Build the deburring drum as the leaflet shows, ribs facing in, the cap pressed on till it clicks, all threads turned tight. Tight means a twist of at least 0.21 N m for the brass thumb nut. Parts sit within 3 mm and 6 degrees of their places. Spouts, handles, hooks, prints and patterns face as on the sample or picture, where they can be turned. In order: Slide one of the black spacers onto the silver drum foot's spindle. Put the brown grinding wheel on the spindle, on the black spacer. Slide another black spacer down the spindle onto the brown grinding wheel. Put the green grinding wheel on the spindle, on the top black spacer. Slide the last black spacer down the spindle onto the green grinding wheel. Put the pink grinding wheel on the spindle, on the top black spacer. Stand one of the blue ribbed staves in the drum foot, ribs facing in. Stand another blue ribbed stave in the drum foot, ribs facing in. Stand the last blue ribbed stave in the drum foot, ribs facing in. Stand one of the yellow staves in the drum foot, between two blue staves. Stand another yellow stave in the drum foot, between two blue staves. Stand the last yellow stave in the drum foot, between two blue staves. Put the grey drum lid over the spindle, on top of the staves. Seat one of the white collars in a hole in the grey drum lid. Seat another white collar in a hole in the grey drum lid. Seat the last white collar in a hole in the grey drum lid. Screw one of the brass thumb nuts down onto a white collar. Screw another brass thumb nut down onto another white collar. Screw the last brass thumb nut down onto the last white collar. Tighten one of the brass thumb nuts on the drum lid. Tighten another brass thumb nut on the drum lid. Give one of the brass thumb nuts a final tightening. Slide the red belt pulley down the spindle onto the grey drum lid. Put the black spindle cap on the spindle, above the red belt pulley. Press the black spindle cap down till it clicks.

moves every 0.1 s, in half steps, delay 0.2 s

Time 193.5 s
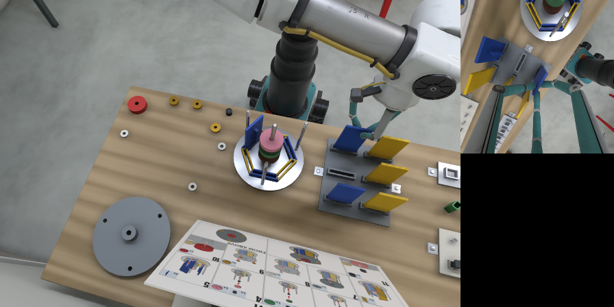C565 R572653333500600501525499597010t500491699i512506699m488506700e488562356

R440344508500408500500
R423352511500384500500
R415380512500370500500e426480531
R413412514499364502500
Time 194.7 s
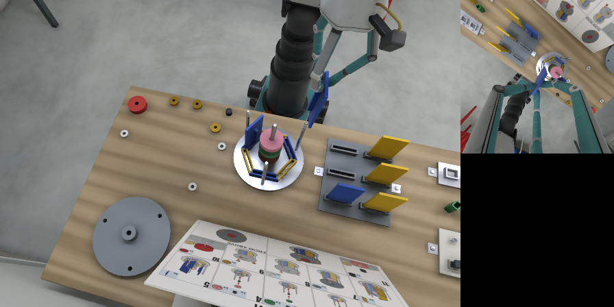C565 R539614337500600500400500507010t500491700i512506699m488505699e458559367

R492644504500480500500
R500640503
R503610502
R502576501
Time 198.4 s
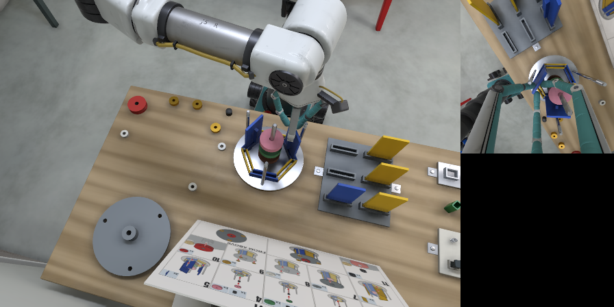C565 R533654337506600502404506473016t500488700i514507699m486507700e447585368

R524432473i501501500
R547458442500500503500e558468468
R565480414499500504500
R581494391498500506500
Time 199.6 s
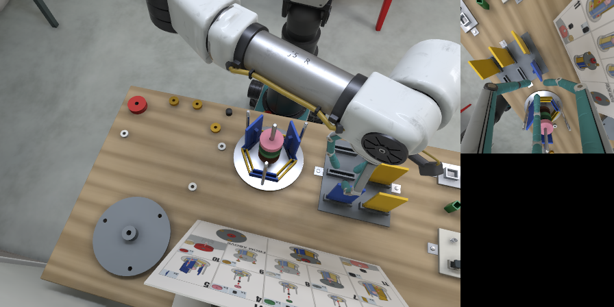C565 R556646304501600502404501474032t500477700i520511699m480511700e482578353

hold
hold
hold
hold
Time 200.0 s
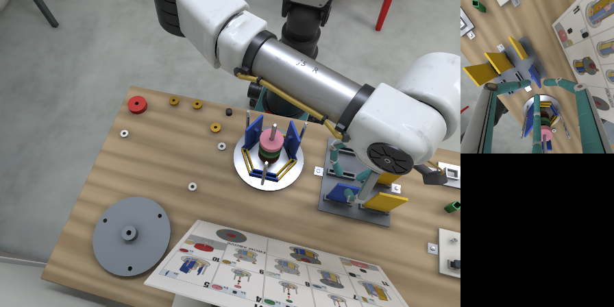C565 R557648302500600500404500473032t500477700i520511699m480511700e484579353

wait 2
R502512501
R502526501
R502542501
R503546502
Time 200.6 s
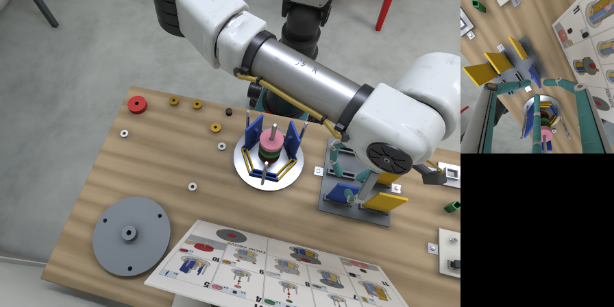C565 R557649302500600500404500473032t500477700i520511699m480511700e484579353

R503540502
R503528502
hold
R502506501
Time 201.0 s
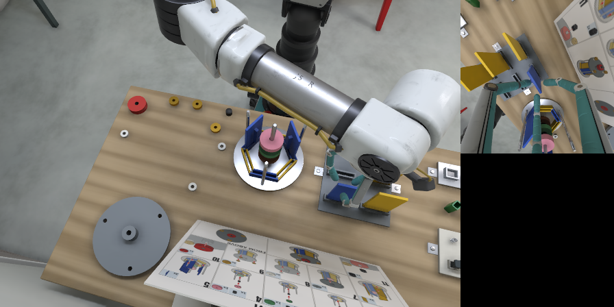C565 R557656302500600500404500474032t500477700i520511699m480511700e484583353

hold
hold
hold
Rt500507500i494497501m507497500
Ri489494496
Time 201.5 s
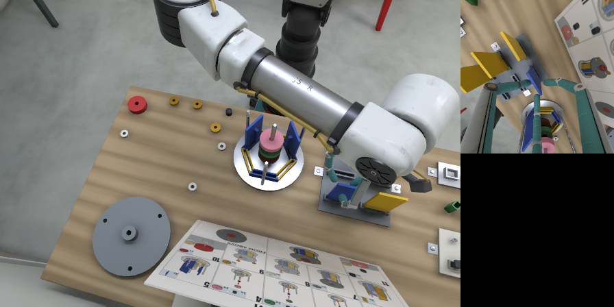C565 R557658302500600500404500473032t500477700i520511699m480511700e484584353

Rt500507500i489494497m507497500
Rt500504500i489494496
Ri491495497
Ri489494495m502499499
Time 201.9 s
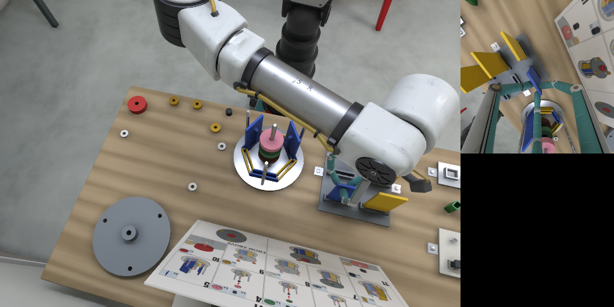C565 R557658302500600500404500474013t500485700i509505697m488507700e484584353

Rt500503499m503499499
Rt500504498m505499498
Rt500506498m506500498
Rt500506498m508500498
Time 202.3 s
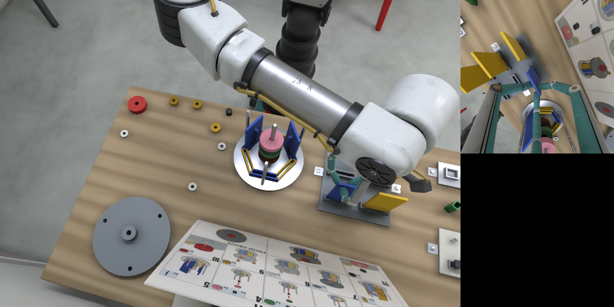C565 R557658302500600500404500473011t500486700i507503696m487506700e484584353

Rt500507498
hold
hold
R502480501
R502458501
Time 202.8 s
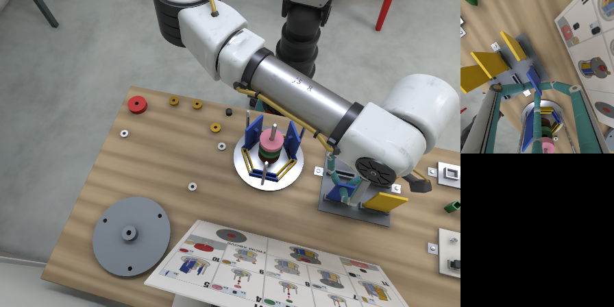C565 R557658302500600500404500473010t500488699i507504696m488507699e484584353

R501418506
R496384512
R478358534
R455348559
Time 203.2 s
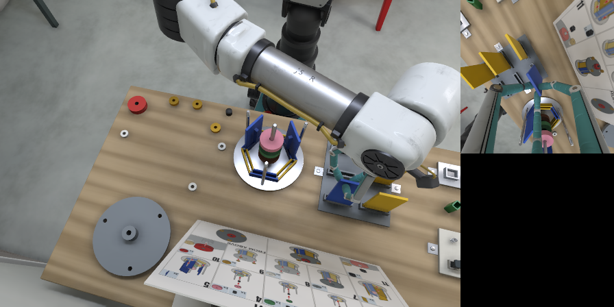C565 R557650302500600500404500473009t500488699i507504696m488507699e484582353

R424360581
R397382591
R373428581
R357478562
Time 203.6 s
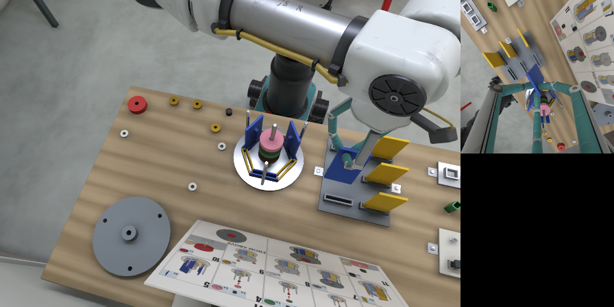C565 R549627311500600499404500474009t500488699i507504696m488507700e476570356

R352540534
R359588511
R388622498
R424634492
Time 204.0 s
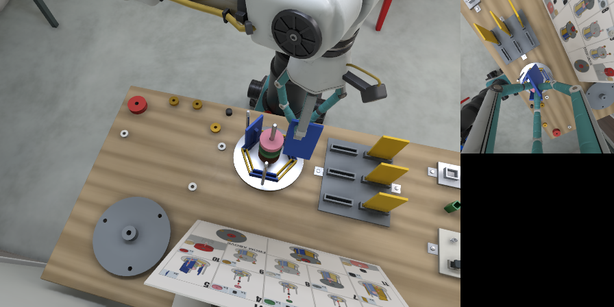C565 R526625320501600499404500474009t500488699i507504696m488507700e455568366

R462616495
R487588498
R500548500
R502522501
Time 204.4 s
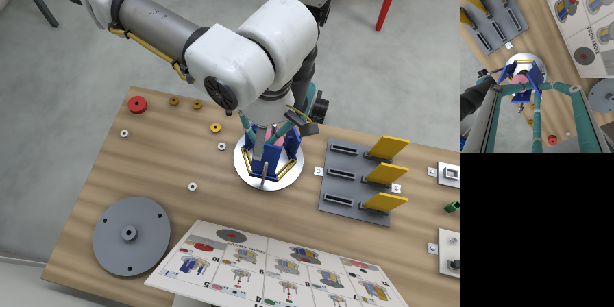C565 R513645319500600500404501473009t500488699i507504696m488507700e443580372

hold
hold
hold
R502498501501500498500
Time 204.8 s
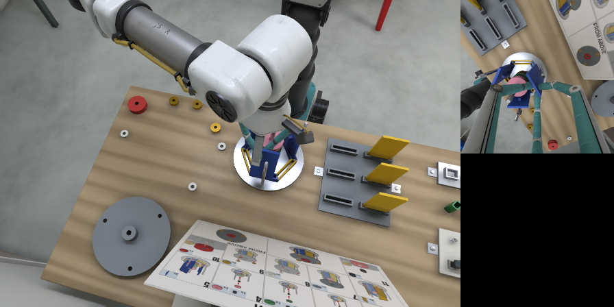C565 R513650319500600500404500474009t500488699i507504696m488507700e442583372

R502500497507498493500
R500504493515496486500
R499506487523496482500
R499508487524496480500
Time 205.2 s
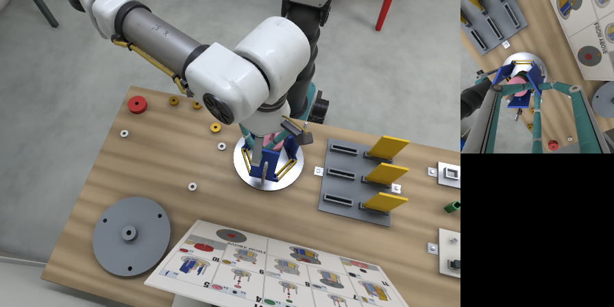C565 R513650319502600502404503473009t500488699i507504696m488507700e442583372

R500510490518496486500
R501510496510498493500
R503510500504500501500
R503506502503500510500e510492493
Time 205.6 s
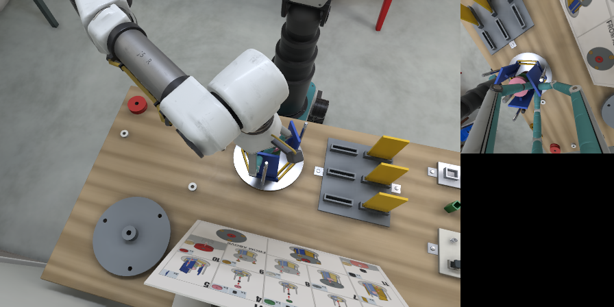C565 R513651318512598514405515472009t500488699i507504696m488507700e443588371

R504506501502500511500
R507506500502500511500
R507510500
R507512500
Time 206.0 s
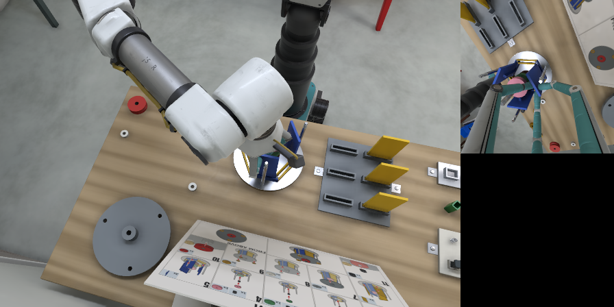C565 R513653318508598516405512472009t500488699i507504696m488507700e445588369

R506514499500500503500
R506512499
R507512500
hold
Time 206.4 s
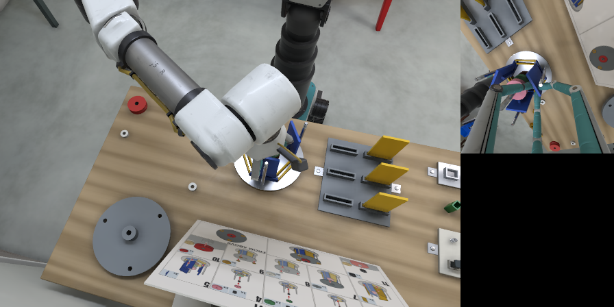C565 R514655318506598517404510472009t500488699i507504696m488507700e447588368

hold
hold
hold
Rt500499500i495497498m500499500
R502496501t500499500i499500500m500499500
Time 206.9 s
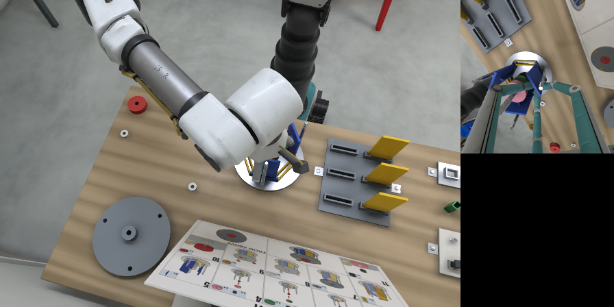C565 R514657317505598517404510472009t500488699i507504696m488507700e447589368

R502494501i501500500m500501500
R502488501t500499500i501501500m499502500
R502476501i502501500m498502500
R502458501t500498500i502501500m498502500
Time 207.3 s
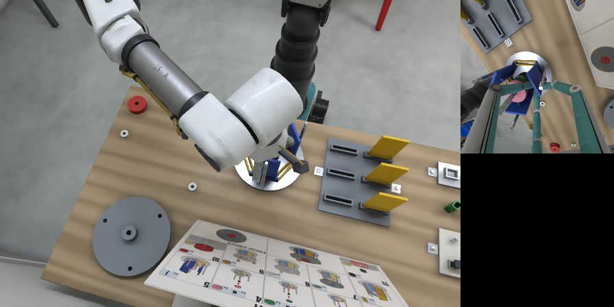C565 R514657317505598517404510472012t500486699i508505696m487506700e447589368

R502426501t500493500i508504501m494504500
R504398501t500493500i508504502
R517384500
R534388500499500502500i503502502
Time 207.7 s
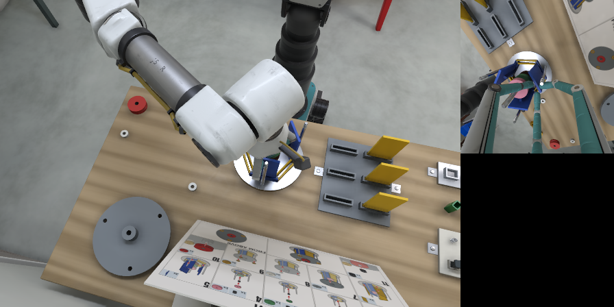C565 R514651317505598517404510472020t500482699i512507697m484509700e447586368

R570418499496500502500
R607448496493500503500i502501501
R640476495492500504500
R658494493489502505500
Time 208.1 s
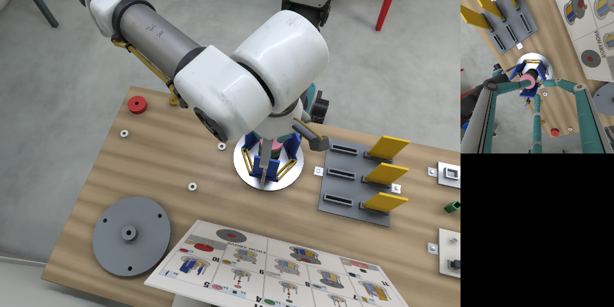C565 R518634317505599516404510472031t500478700i518511699m480511700e451577366

R666512492489502505500e617486454
R668528493488502503500
R668546493488502503500
R668560493489502502500
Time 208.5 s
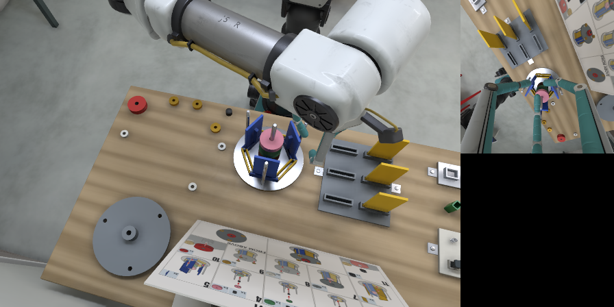C565 R541632315503599511404506473032t500478700i519511699m480511700e468574358

R665566493489502502500
R652566494489500502500
R624552496489500502500
R588538497
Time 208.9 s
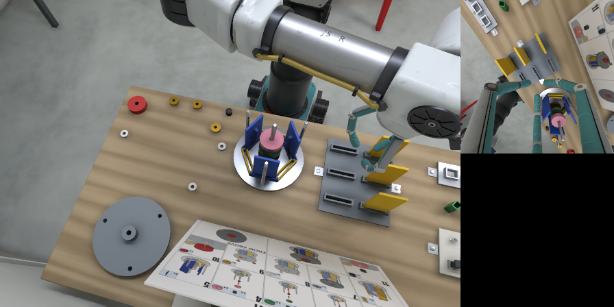C565 R568640313501600505404502473032t500478700i519511699m480511700e490575353

R550520499
hold
hold
R500498503498500499500
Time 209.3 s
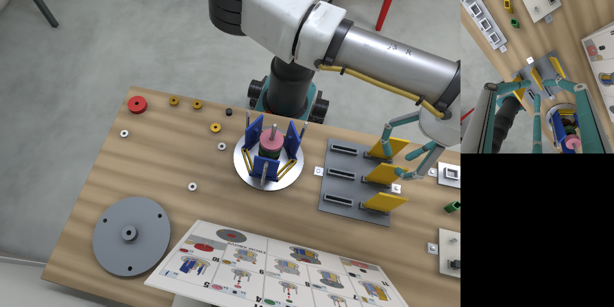C565 R585648312500600501404500473032t500478700i519511699m480511700e505578351

hold
hold
hold
hold
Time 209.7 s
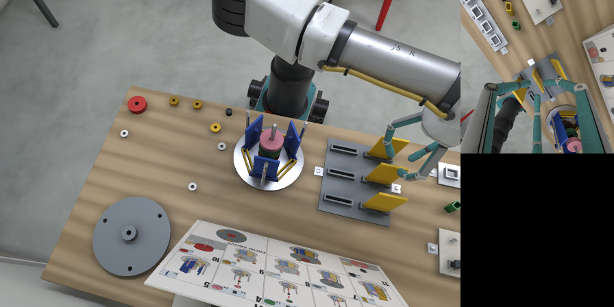C565 R586648312500600500404500473032t500478700i519511699m480511700e506578351

R499512502
R498526503
R498542503
R498546503
R500540503
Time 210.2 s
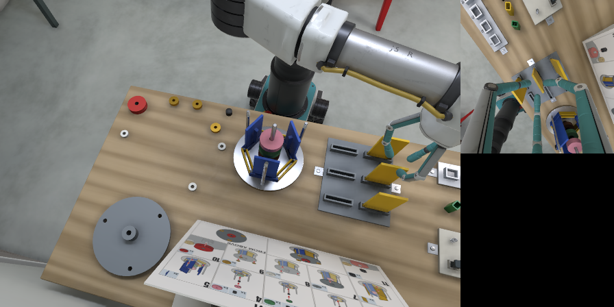C565 R585650312500600500404500473032t500478700i519511699m480511700e505579351

R500530503
hold
hold
hold
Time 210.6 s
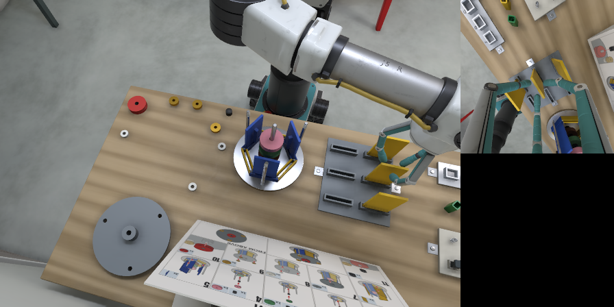C565 R585657312500600500404500473032t500478700i519511699m480511700e505583351

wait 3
R499498502
hold
hold
R500500503
hold
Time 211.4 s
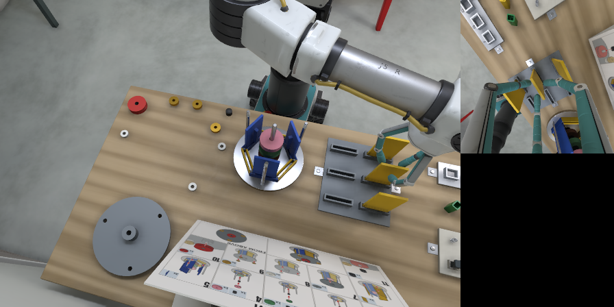C565 R585658312500600500404500473032t500478700i519511699m480511700e505583351

hold
Rt500507501i489494497m507496500
hold
Rt500507499i489494496m507496499
Rt500503499i490494497
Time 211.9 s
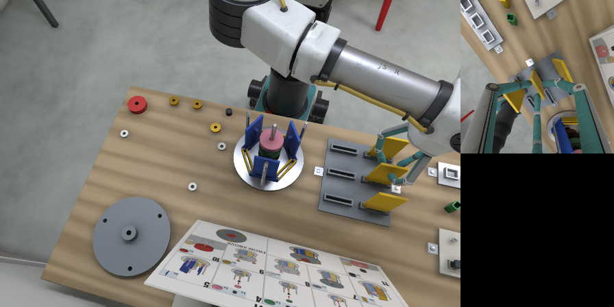C565 R585658312500600500404500473021t500482700i513508698m484509700e504583351

Ri491495497m502499500
Rt500502500i490494496m503499500
Rt500504500m505499500
Rt500506499m507500499
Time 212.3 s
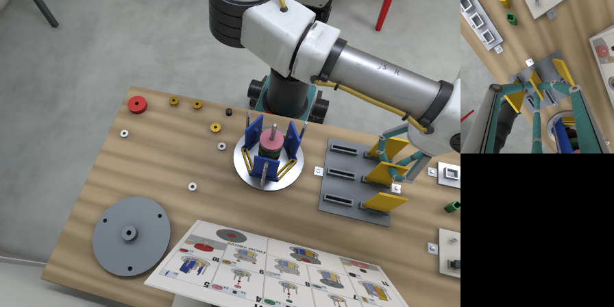C565 R585658312500600500404500473012t500485700i506504696m487507700e504583351

Rt500507498m508500498
Rt500507497m508500497
Rm508501497
hold
hold
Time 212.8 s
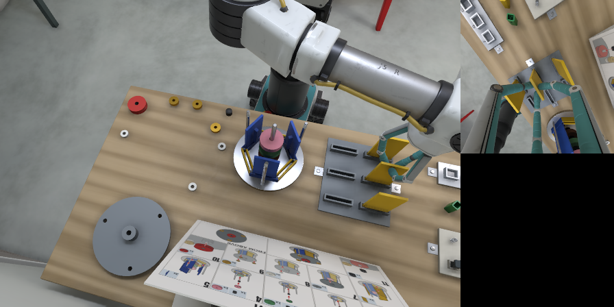C565 R585658312500600500404500473010t500487700i507504696m488507700e504583351

R500480503
R500460503
R499432502
R492418501500494500500
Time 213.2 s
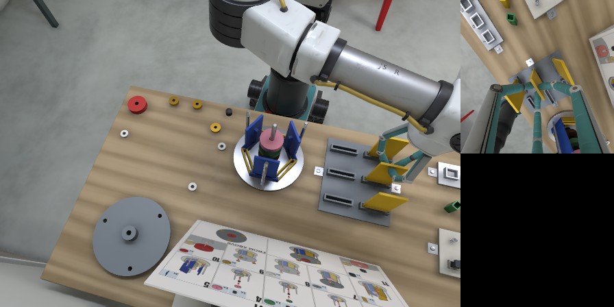C565 R585658312500600500404500473010t500488699i507505696m489507700e504583351

R466428505500480500500
R434452509500462500500
R391478515500440500500
R357490517500420500500
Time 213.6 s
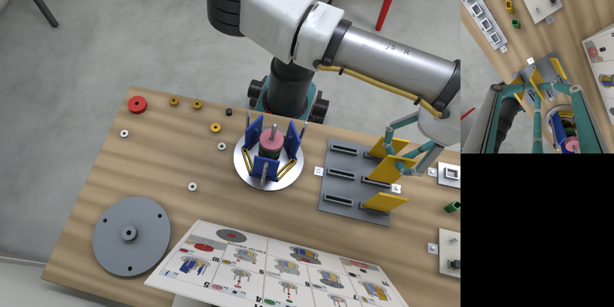C565 R584646312500600500404500470010t500488699i507505696m489508700e503577351

R334496521500408500500
R328498523500404500500
R330504523502406501500
R343512522500410503500
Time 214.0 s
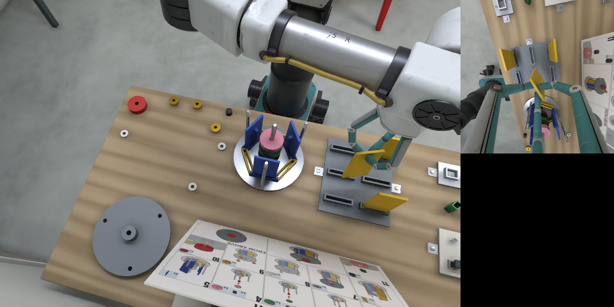C565 R564644315501600500423500436010t500488699i507505696m489508700e483577354

R377524517500428503500
R415534512500448503500
R455528507502472501500
hold
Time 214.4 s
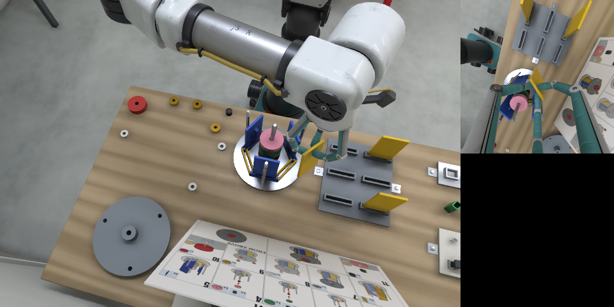C565 R537646318501600499463500407010t500488699i507505696m489508700e460580361

hold
R502500501
hold
hold
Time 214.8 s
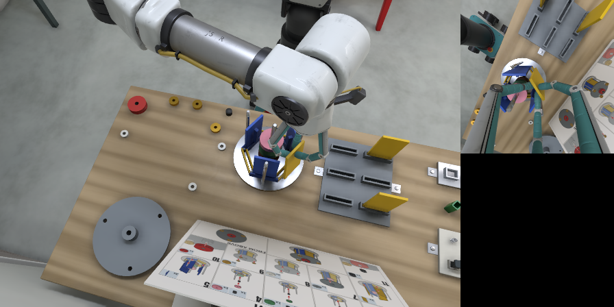C565 R531649319500600500475500403010t500488699i507505696m489508700e455582363

hold
R503498502500500503500
R504500505500500507500
R506502509499500514500
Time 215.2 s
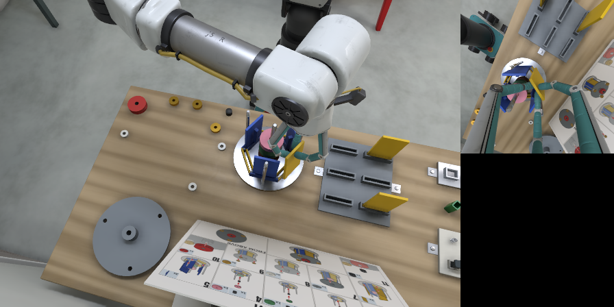C565 R531650319500600500474500403010t500488699i507505696m489508700e455582363

R506504512500500520500
R507506515502500521500
R505508511501500516500
R504510508501500508500
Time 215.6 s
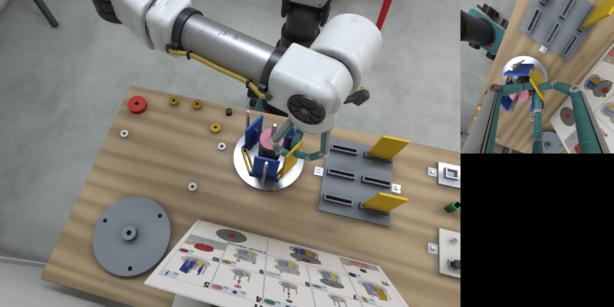C565 R531650320493600500475499403010t500488699i507505696m489508700e458581362

R502510504503500500500
R502508501506500495500
R500508500507500493500
R500508497507500493500
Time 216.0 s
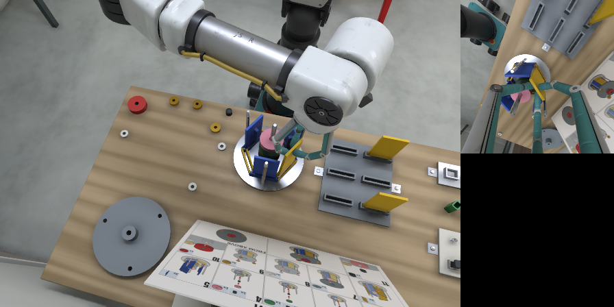C565 R531652321488599502475499403010t500488699i507505696m489508700e461580361

R500510497
R500512497
R498514499501500498500
R500514500
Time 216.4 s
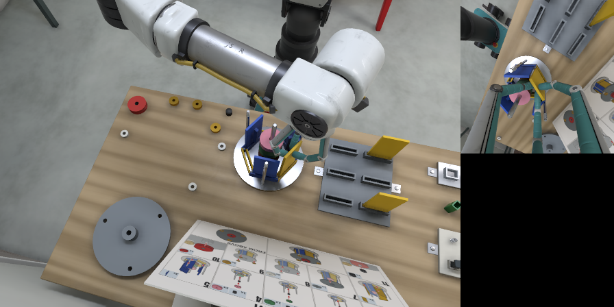C565 R531654321492600505474503403010t500488699i507505696m489508700e460582361

R498512499501500498500
R501510498
hold
hold
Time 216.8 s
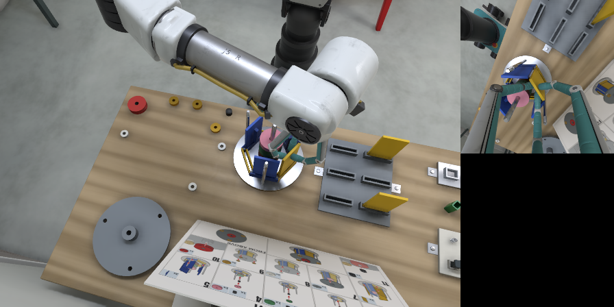C565 R530656320493600506475504403010t500488699i507505696m489508700e459584361

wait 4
R504498501
hold
hold
hold
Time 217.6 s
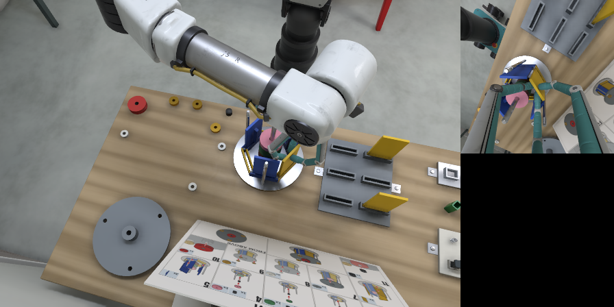C565 R530657320493600506475504403010t500488699i507505696m489508700e459585361

Rt500498501i491494496m500499500
Rt500499500i496497498
R502496501t500501500i500501500m501501500
R502494501t500501499i501501500m500502499
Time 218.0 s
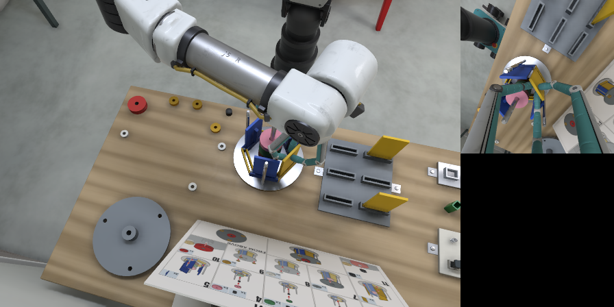C565 R531657320493600506475504403011t500486700i507504696m488507700e459584361

R502488501t500500499i501501500m499502499
R503474502t500498500i502501500m498502500
R504456501t500496500i502501500m497502500
R510426503t500492500i508504501m494503500
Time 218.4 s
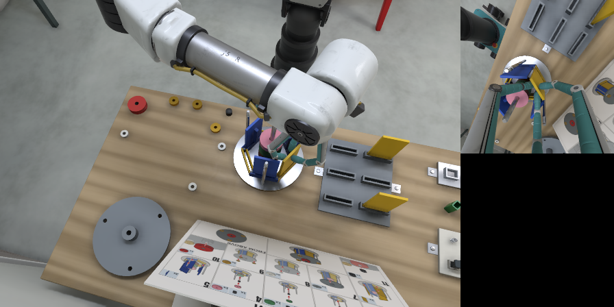C565 R530656320493600506475504403014t500486699i509506696m487508699e459584361

R525406503i508504502m495502500
R560410509498500499500i506503502
R598434514497500498500i503501502
R636464520496500495500i502501501
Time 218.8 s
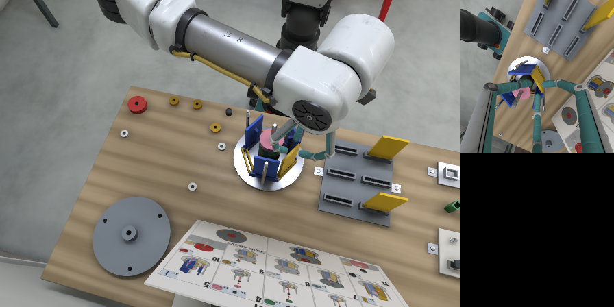C565 R532645320493600506475504403029t500478699i517510698m481511699e460579361

R658484523496500495500
R672494525495500494500e619490468
R674500525495500494500
R672520525495500494500
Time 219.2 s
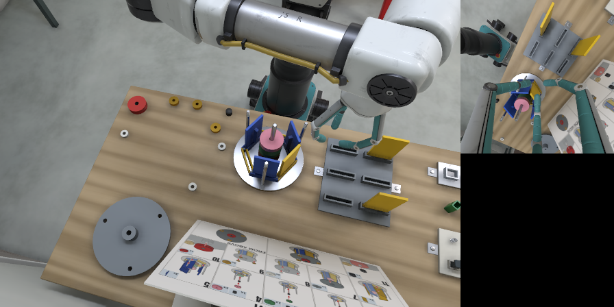C565 R553639323495600504475503403031t500478699i519511699m481511699e474575356

R662540526495500494500
R631554520495500494500
R595552515
R553534509
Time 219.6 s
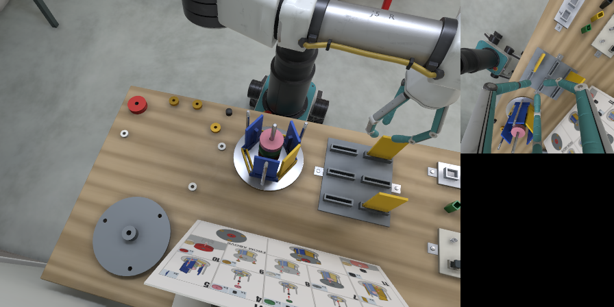C565 R580642326498600502475501403031t500478699i519511699m481511699e495575352

R525518506
R508504503
hold
hold
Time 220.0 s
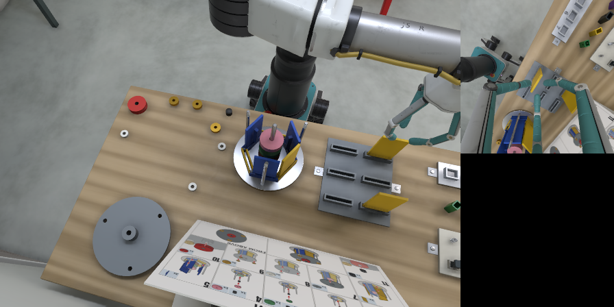C565 R590648328500600500475500403031t500478699i519511699m481511699e504578351

hold
hold
R499498502
R498498503
hold
